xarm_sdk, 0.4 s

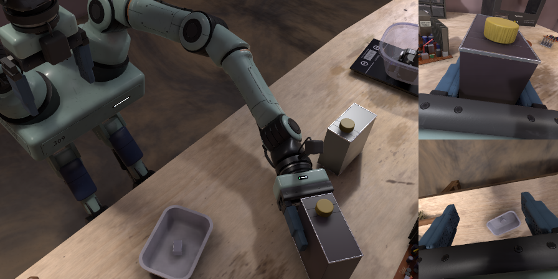R 311 -188 268, 0 0 -100, 0 100 0, 94. L 722 5 59, 83 -55 -10, -56 -83 0, 60. Camera 836 -399 724, -46 49 -74, 72 69 1
right.set_servo_cartesian([311.3, -187.7, 268.5, 180.0, 0.0, 180.0])
right.set_gripper_position(850)
left.set_servo_cartesian([722.5, 5.3, 59.4, 180.0, -84.1, -33.9])
left.set_gripper_position(544)

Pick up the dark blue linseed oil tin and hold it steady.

right.set_servo_cartesian([326.2, -161.0, 253.9, 179.9, 0.0, 158.3])
left.set_servo_cartesian([672.7, 8.9, 74.2, 179.5, -84.1, -36.8])
left.set_gripper_position(454)
